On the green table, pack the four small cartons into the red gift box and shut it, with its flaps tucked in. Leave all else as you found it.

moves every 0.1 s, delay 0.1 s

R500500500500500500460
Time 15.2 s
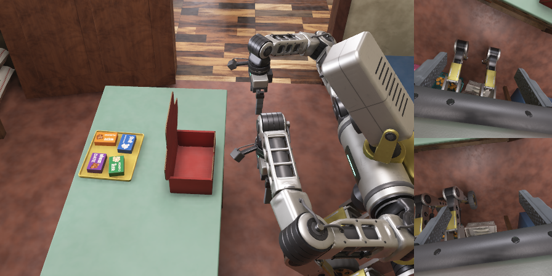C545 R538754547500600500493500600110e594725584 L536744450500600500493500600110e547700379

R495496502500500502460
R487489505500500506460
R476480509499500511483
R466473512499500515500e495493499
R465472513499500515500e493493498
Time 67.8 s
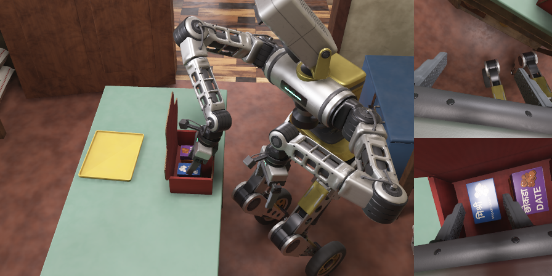C545 R483778500458591503507500600062e486692559 L538767462483599497484500599110e601720417

R511473499
R512482499
R508491499
R503498500
hold
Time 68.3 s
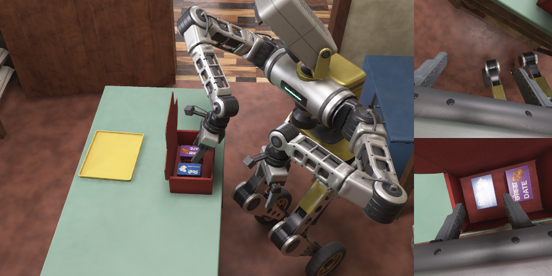C545 R487767500458591503507500600062e488688560 L538767462483599497484500599110e601720417

hold
R500499500e502496499 L500499500
R500495500e502492499 L500495500e500495500
R500489500e501488500 L500489500e500489500
R500483500e500483500 L500483500e500483500
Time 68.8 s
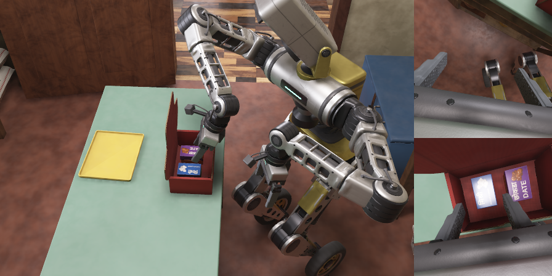C545 R487765500458591503507500600062e488685560 L538765462483599497484500599110e601718417

R500478500e500479501 L500478500e500479500
R500474500e501477502 L500474500e500477500
R500475500e501478502 L500475500e500478500
R500478500e500479501 L500477500e500479500
R500480500e500480500 L500479500e500479500
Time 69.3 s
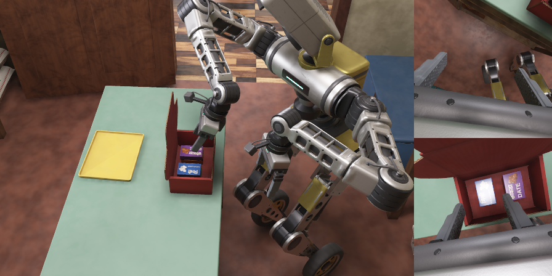C545 R487752500458591503507500600062e489674561 L538752462483599497484500599110e601706417

R500481500e500480500 L500481500e500480500
R500481500e500481500 L500482500e500481500
R500482500e499481500 L500482500e500482500
R500481500e499480500 L500480500e500480500
R500479500e500479500 L500479500e500479500
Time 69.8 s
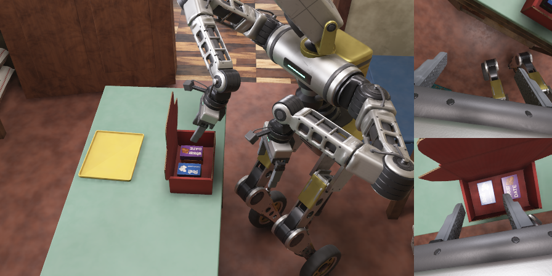C545 R487742500458591503507500600062e489663561 L538742462483599497484500599110e601696417

R500479500e500479500 L500479500e500479500
R500479500e500479500 L500479500e500479500
R500480500e500479500 L500480500e500479500
R500480500e500479500 L500480500e500479500
R500480500e500479500 L500480500e500480500
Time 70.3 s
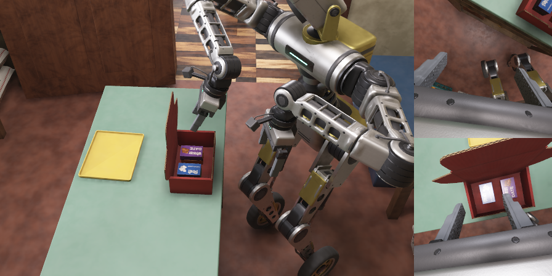C545 R487731500458591503507500600062e489652561 L538730462483599497484500599110e601684417

R500479500e500479500 L500479500e500479500
R500479500e500479500 L500479500e500479500
R500482500e499480499 L500482500e500480500
R500488500e499483498 L500488500e500484500
R500494500e499491498 L500494500e500491500
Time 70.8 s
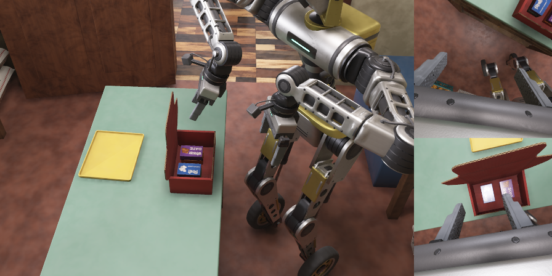C545 R487721500458591503507500600062e488641560 L538721462483598497484500599110e601674417

hold
hold
hold
R500499500
hold
B499500496
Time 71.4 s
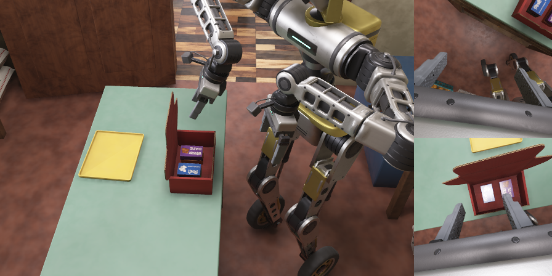C545 R487721500458591503507500600062e488641560 L538720462483599497484500599110e601673417

B495500485
B489500470
B484501456
R500499502 L500499501 B480501444
B477501435
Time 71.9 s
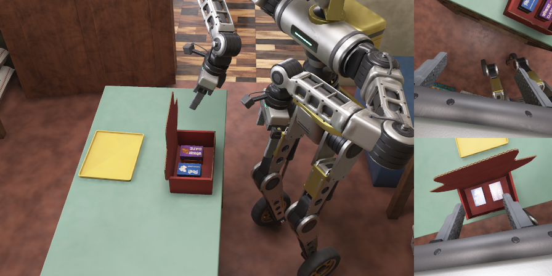C545 R488721516459591508519500598062e496641575 L534720472483599499496500600110e591673419

R500500501 L499500501 B475501429
B474502426
B475502427
B476502431
B479501438
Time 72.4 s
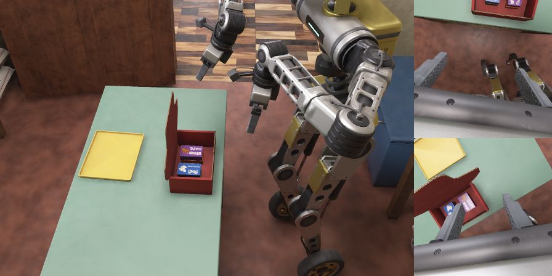C545 R496721549462591519544500590062e520641604 L528720495483599504523500597110e570673429

B482501448
L500500499 B486501461
B491501475
R499500498 B497500489
R499500498 L500500499
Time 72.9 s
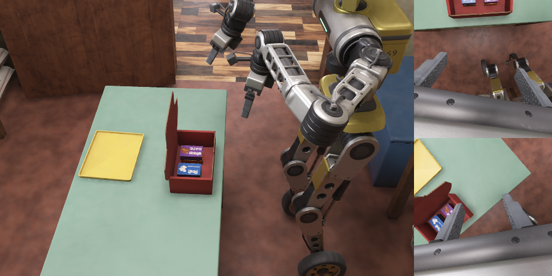C545 R504720564465591523556500583062e534641616 L529720506484599506535500594110e561673435

hold
hold
hold
hold
hold
R498501499500497499500 L498501500504496498500
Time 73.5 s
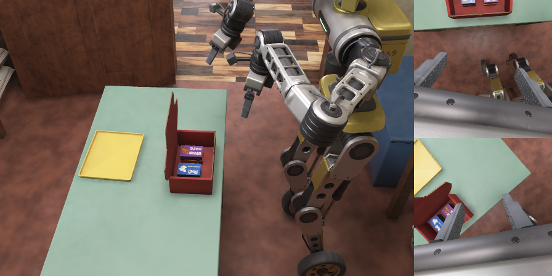C545 R503721563465591523556500583062e534641615 L528720506484599506535500594110e561673435

R496502498500494498500 L496501499509492496500
R493504497501490498500 L493502498516486493500
R491505495501486497500 L490502498521482490500
R489506494501482495500 L488502498524479488500
R487507493501480495500 L487501499525478488500
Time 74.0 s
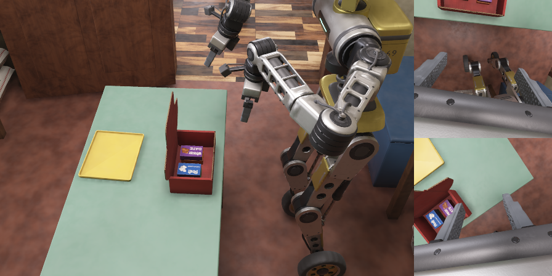C545 R500722562465592518540497592062e532644617 L525721505492596528512473595110e569679429

R486508493501478495500 L486500499525477488500
R486508493501477495500 L486500498526477487500
R486508493501477495500e495510504 L485500497526477487500
R486508494501477495500 L484500496525477488500
R487508494501477496500 L483500496524477488500
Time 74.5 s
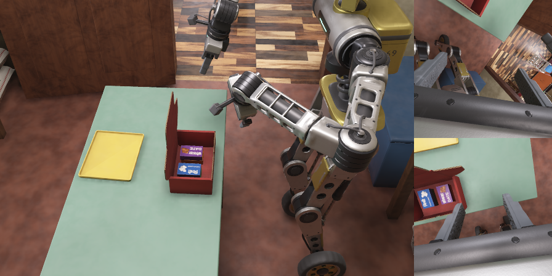C545 R492726558469595507500493600062e528650620 L517721504492574567464435567110e581685424

R487509494500477496500 L481499496523476487500
R487508493500478496500 L480499495523475486500
R487508494500478497500 L480500493522475486500
R488508494500478498500 L479500492521475486500
R488508495500478497500e496512499 L478500492521475486500
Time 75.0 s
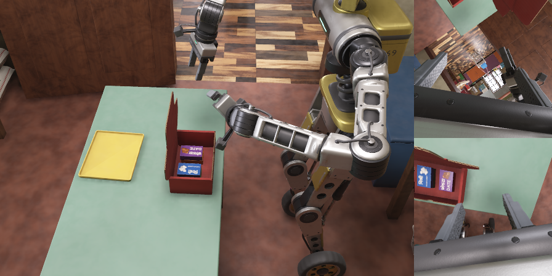C545 R486731555476597496459494591062e525659621 L507721501472546584428432513110e587689423

R489508495500478497500e496511498 L477500492521474486500
R489508495500478498500 L476501491521474486500
R489508495500478499500 L476500491521474487500
R489509495500479499500 L475500490520473488500
R490509495499479499500 L474500489519472488500
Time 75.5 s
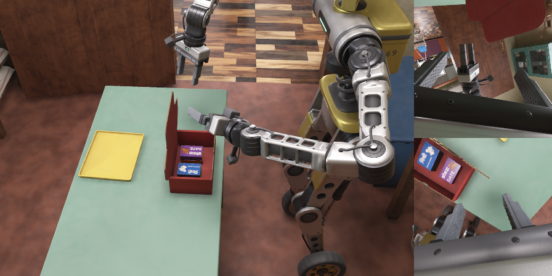C545 R480735552483598488427496568062e523666620 L494721496441524577422459453110e590692423

R490509495499479499470 L473501488518471487460
R490508496499479499500 L473502487517471486460
R490508496499479499500 L474502487516471484460e486505504
R491508496499479499500 L475502487515472483460
R491508496499480500500 L477504487515473481463
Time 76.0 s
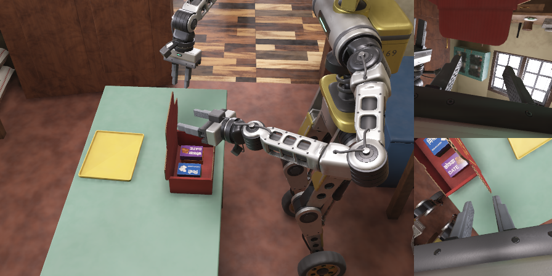C545 R474740550492598481406499535032e521674617 L480722490414524545454499411055e584695424

R492507497499482500500e498510491 L479504487516474480500
R493506498499485500500e499506492 L481505488517475480500
R495505498499489500500 L482506488517475480500
R497503499499493500500 L484507489517476479500
L487509490517476479500
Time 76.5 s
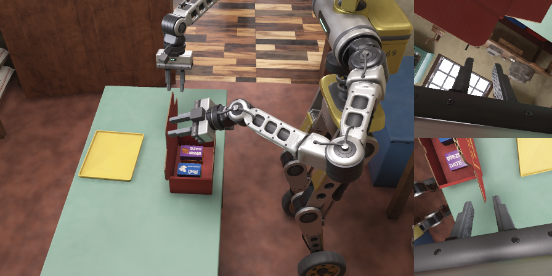C545 R471743548498597478400500508032e520678613 L470725483413548514504536407032e571695429

R500500500 L489510490517476478500
L491513490517477477500
L493513491516478476500
L496514492515479475500
L498515494515479474500
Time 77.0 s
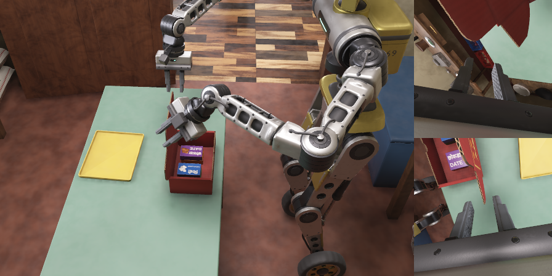C545 R471743548498597477400500507032e520678613 L465731478438578502558548434032e557694438

L500516494515480474500
L501516495514481474500
L501515495514481475500
L501514496513481476500
L502513495512483478500
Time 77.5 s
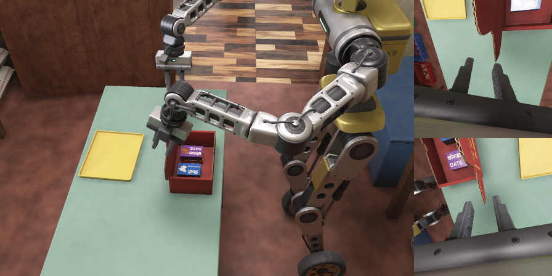C545 R471743548498597477400500507032e520678613 L465739476479597511593523472032e544694451

L502510496510486482500
L501507497506490487500
L501505498503494492500
L500503499502497496500
L500501498
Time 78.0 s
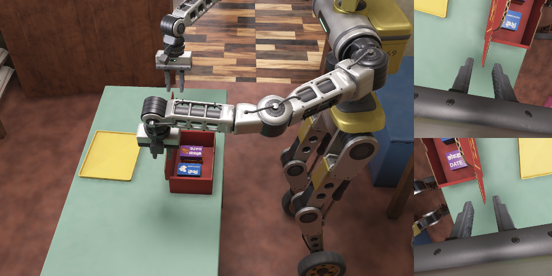C545 R471743548498597477400500507032e520678613 L466743475502597522600500493032e537692463

hold
hold
R500506497 L501506503
R501512494 L502512506
R501517493500499500500 L502517507
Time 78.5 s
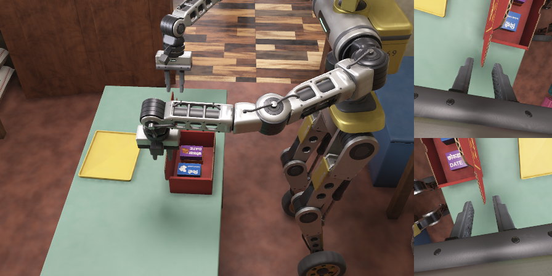C545 R471745547498597477400500507032e520680612 L466745475502597523600500493032e537694462

R501519494 L502519505
R500519497 L501519503
R500517499 L501516501
R500512500 L500512501
R500508500 L500508500
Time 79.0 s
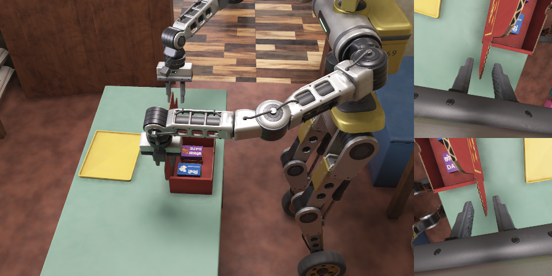C545 R471754546499597477400500506032e520685610 L467754477502597523600500493032e538698463

R500503500 L500504500
hold
hold
R500500500500500500468 L500500500500500500468
hold
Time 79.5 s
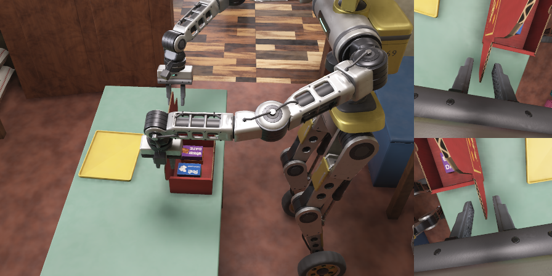C545 R471756545498597477400500506032e520686609 L467756477502597523600500493032e538699463

hold
hold
hold
hold
R502500499500505500500 L502500500500495500500
R504500499500511501500 L504500500500489501500e509502483
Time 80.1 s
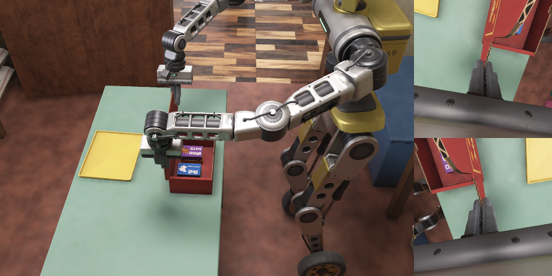C545 R471756546498597477400500507002e520685610 L467756477502597523600500494002e538699462

R507500499500515501500 L507500501500484501500
R508500498500518501500 L508500501500481501500
R509501497500522502500 L510500502500479502500
R510501496499525502500e501482502 L510501503501476503500
R511501495499527502500e501482499 L511501504501473503500
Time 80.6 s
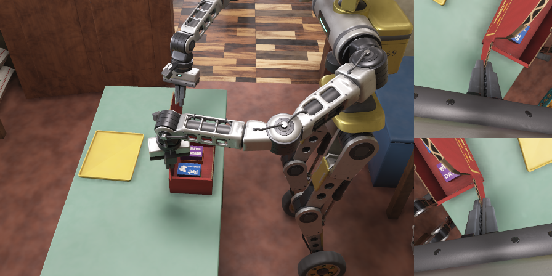C545 R475756545488597479408497539002e520680613 L471756477491597522596503526002e548702449

R511501494499528503500e500486494 L511502505502472502500
R511501493499529503500e500488490 L512501506502471502500
R510502492498530503500e500489486 L512502507502470503500
R509502490497530503500e500492483 L511502508503470503500
R509502490497530503500 L510502508504470503500
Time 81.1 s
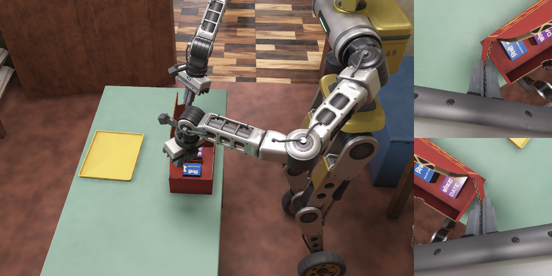C545 R481756541473595487441494580002e520673608 L477756480475595516569506572002e557704441

R508502490497529504500 L508502509504471503500
R507503490497528505500 L508503509504472505500
R507504490496526507500 L509504509505474507500
R508505490495524510500e502500477 L509506508506476509500
R509507491495522512500e503500476 L510507507506479511500
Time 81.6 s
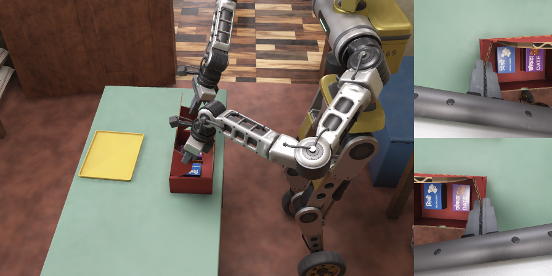C545 R485758537458591498488496599002e521673598 L481758484459591507524504597002e563708438

R510508492496519513500 L510509506506482513500
R510510494496514515500 L510510504506486514500
R509511496497509515500e502516483 L509511503506490515500
R509511497499505515500e501524488 L509511501504495515500
R508511498500502515500e501527491 L508511500502498515500e513505497
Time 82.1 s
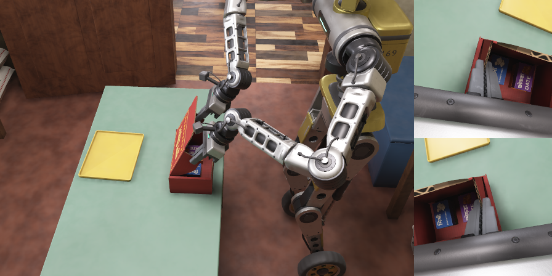C545 R490763533436576506515504599002e522679587 L486762487436576502498496600002e574714435

R507511499500501514500e502527492 L508511499501500514500e519507495
R506510499501500513500e503528494 L507511500501501513500e519511498
R506509499501500512500e503527497 L506510500501500511500
R504508499501500510500e504526497 L504509500501500510500
R502506499500500507500e503518499 L503507500501500507500
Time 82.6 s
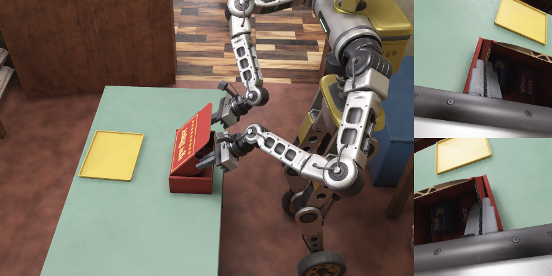C545 R493768533419558508515507599002e524693584 L490768487419558503498493600002e583719433

R501504500500500504500e502513501 L502505501500500504500
R501502500500500502500 L501503501
L500502501500501500500
hold
hold
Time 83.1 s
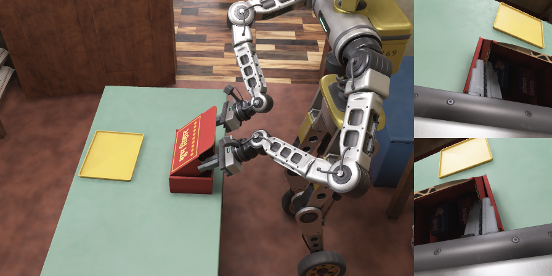C545 R494769533416553508514508599002e525697584 L491769487415553503499493600002e584720434

R500500500500499500524
hold
hold
L500501500
R501499500
R508495500e500504502
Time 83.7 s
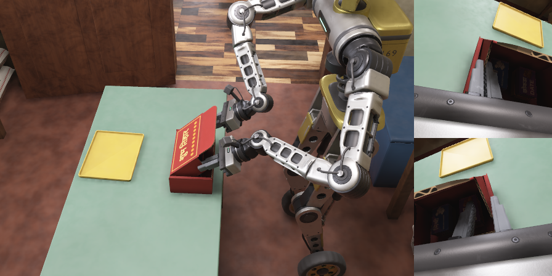C545 R494769533415553507513508599026e524697584 L491769487415553503499493600002e584720434

R515491499499500499500e499507508
R515490500492500495500
R511490502484499490500
R507490505476498485500
R506490507470498482500e493491562
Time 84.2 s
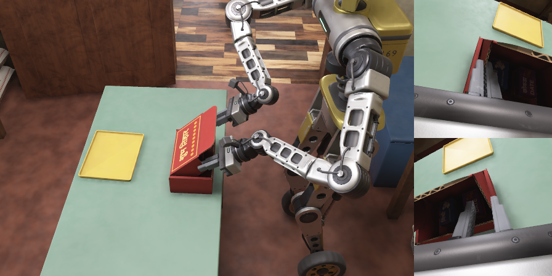C545 R500765533421562497514522597026e521696598 L491769487415553503499493600002e584720434

R505489508468498482500e499493567
R504488507468498482500e506497568
R503489507468497481500
R503489507468497481500e523513566
R502489507469497481500e528517558
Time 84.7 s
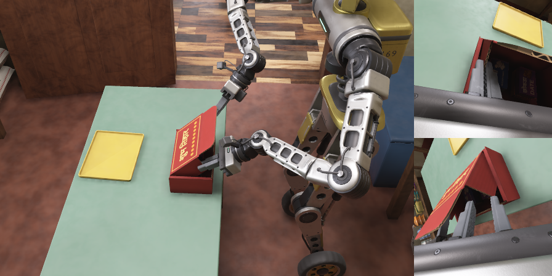C545 R502759537446571454526566571026e526697633 L491769487415553503499493600002e584720434

R501489507469497481500e529514549
R501489506468497481500e528513539
R501488505468497482500
R500488503468498482500
R500487500468498482500
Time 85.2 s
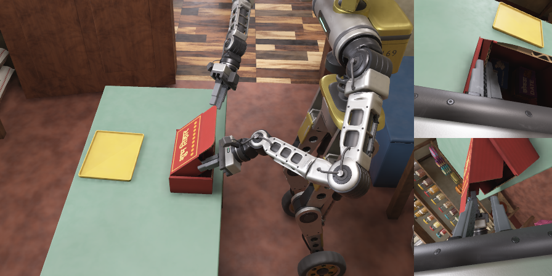C545 R503753541470547417550582528026e539703652 L491769487415553503499493600002e584720434

R500488497471498483500
R499488493476498486500
R498491483483498491500
R497495475490499495500
R496498472496499498500
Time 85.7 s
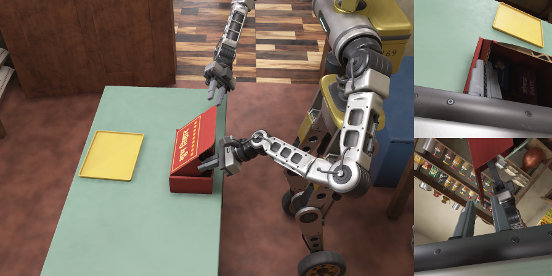C545 R502747536481514403569572497026e537707647 L491769487415553503499493600002e584720434

R496501476
R497501484500500500500
R499502493500501500474
hold
R500500499500500500500
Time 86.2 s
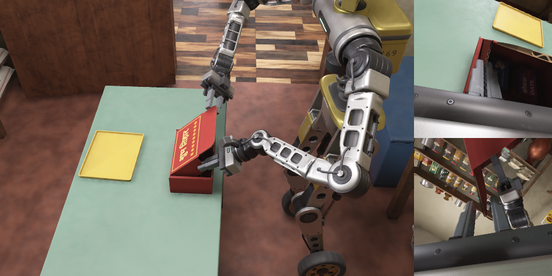C545 R501748527481512403570571495002e535710642 L491769487415553503499493600002e584720434

hold
hold
hold
L500501500500500499522
hold
hold
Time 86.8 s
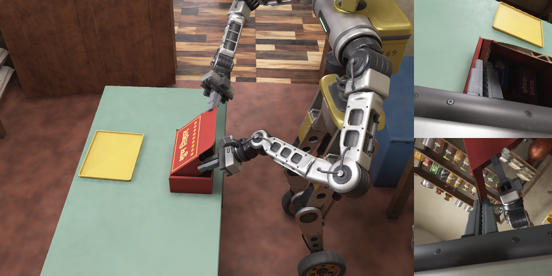C545 R501748527481512403570571495002e535710642 L491770487416553503499493600024e584720434

hold
L504496499
L512491498
L523487493498503499500
L532483484495509496500
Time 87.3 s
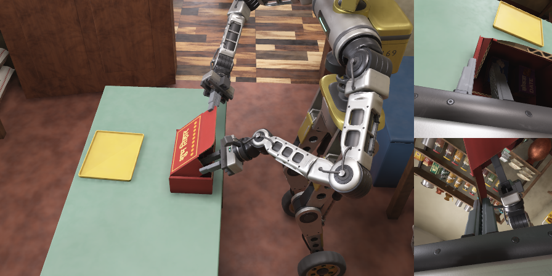C545 R501747527481512403570571495002e535710642 L494767486416554504500493600024e588717431

R501501500500499502500 L534480481492515493500
R502502500501500506500 L530478485489521490500
R503504500501500511500 L521480493487524488500
R504506500501500517500 L512482499486525488500
R504508500501500523500 L506484505486525487500
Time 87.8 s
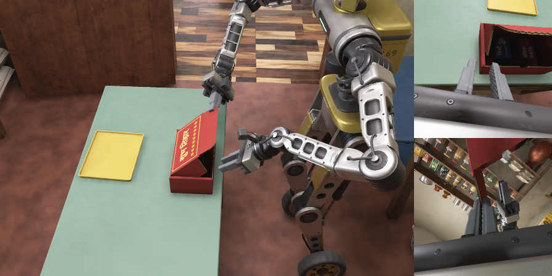C545 R502748527480511403561579496002e537715642 L509757479429568518533509594024e597694422

R504510500502500529500 L501485510485527486500
R503511500502500534500 L497487516484530485521
R502512500502500537500 L493489520484531485500
R501513500502500539500 L490490524484531485536
R500514500502500539500 L487492527484531485500
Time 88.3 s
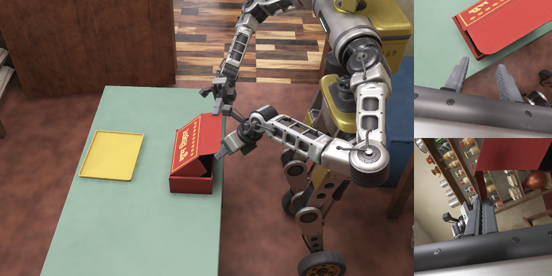C545 R504754527477501403509600499002e545727641 L508749487462589524578517561059e579697426

R498514500502501538500 L484496529483530485500
R496512501502501536500 L482500533483530485500e433501543
R495510501502500533500 L480504537484529486500
R495508501502500528500 L480511540486525489500
R496506500502500522500 L482519540489519491500
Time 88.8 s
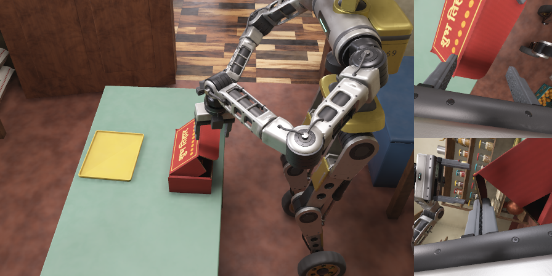C545 R502761527480490403447585502002e549735635 L498749504497600507600502507080e546699450

R498504500501501513500 L486526534494510495500
L491529527
L497526516500500501500
L499519506
L500510501
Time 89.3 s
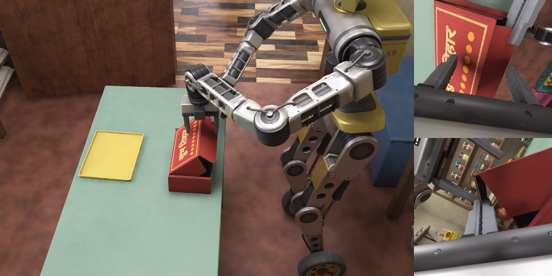C545 R502762527481488403434575504002e549736633 L493762518504600499600496494080e539704464

hold
hold
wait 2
R499498499
hold
hold
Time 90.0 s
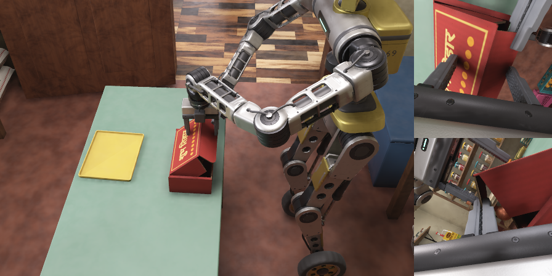C545 R501762527481488403435576504002e549736633 L493763518503600500600497494080e539705464

R500499500500499501514
hold
hold
hold
L500501500500500500497
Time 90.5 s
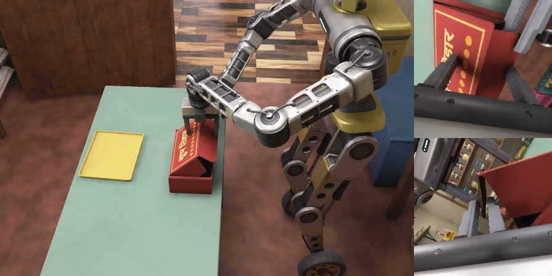C545 R501762527482488402434575503016e549735633 L493763518504600500600496494080e539705464

R501501505 L499501500500500500509
R503502513
R503503521500500498500
R503504523501500494500
R499505520503498487500
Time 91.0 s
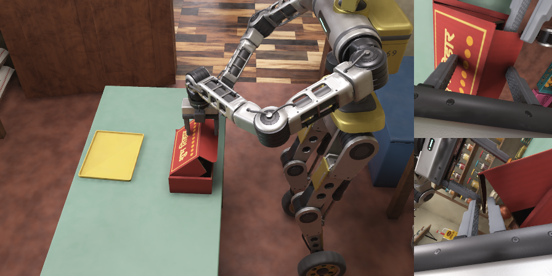C545 R502763533481489402436577504016e551734639 L493763518504600500600496494079e539705464

R493507513506497479484 L500501500
R488508507507496472500
R486510504508496469500
R483512502508496470500
R483514499507496472500
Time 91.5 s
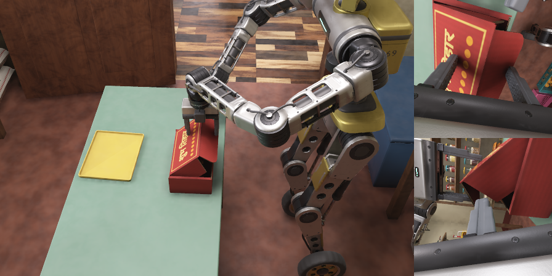C545 R498767539486508401475596511000e540722640 L493763518504600500600496494079e539705464

R486515496505497479500
R490515493503498487500
R494515493502499494500
R497513497
R500510500
